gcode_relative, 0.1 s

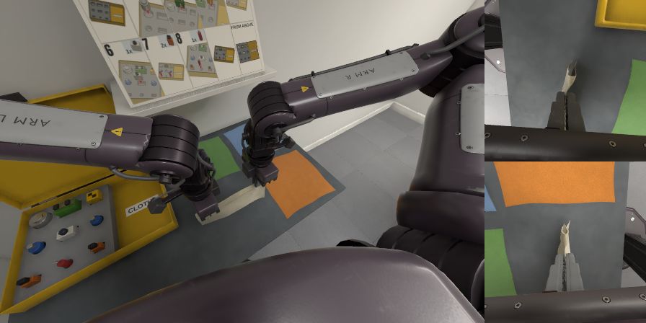R 373 -135 147, 0 -1 -100, -96 -26 0, 2. L 325 30 147, 0 0 -100, 96 27 0, 2. Base. Head -15 52. Camera 127 -20 598, 59 -16 -79, -26 -97 0

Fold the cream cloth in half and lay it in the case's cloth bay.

T1 G91 G1 X0.0 Y-0.3 Z9.7 A0.0 B0.0 C0.0 S0.0
T2 G91 G1 X0.2 Y0.5 Z9.8 A0.0 B0.0 C0.0 S0.0
